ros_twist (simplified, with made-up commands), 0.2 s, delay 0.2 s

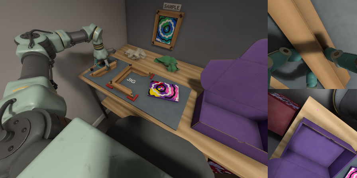R 319 -402 293, 0 0 -100, 0 100 0, 142, tips 0 -82 147, 71 41 147, -71 41 147. L 504 514 37, 0 0 -100, -28 -96 0, 37, tips 0 28 146, 22 -14 145, -21 -14 146. Base. Head 29 50. Camera 92 37 492, 56 31 -77, 48 -88 0

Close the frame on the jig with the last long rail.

right_twist: {linear: {x: 0.000, y: 0.000, z: 0.000}, angular: {x: 0.00, y: 0.00, z: 0.00}}
right_gripper: {position: 0.142}
right_thumb: {thumb_x: 0.000, thumb_y: 0.000, thumb_z: 0.000}
right_index: {index_x: 0.000, index_y: 0.000, index_z: 0.000}
right_middle: {middle_x: 0.000, middle_y: 0.000, middle_z: 0.000}
left_twist: {linear: {x: 0.002, y: -0.005, z: 0.106}, angular: {x: -0.01, y: 0.01, z: 0.07}}
left_gripper: {position: 0.021}
left_thumb: {thumb_x: 0.000, thumb_y: 0.000, thumb_z: 0.000}
left_index: {index_x: 0.000, index_y: 0.000, index_z: 0.000}
left_middle: {middle_x: 0.000, middle_y: 0.000, middle_z: 0.000}
cmd_vel: {linear: {x: 0.000, y: 0.000}, angular: {z: 0.00}}
head: {pan: 0.00, tilt: 0.00}
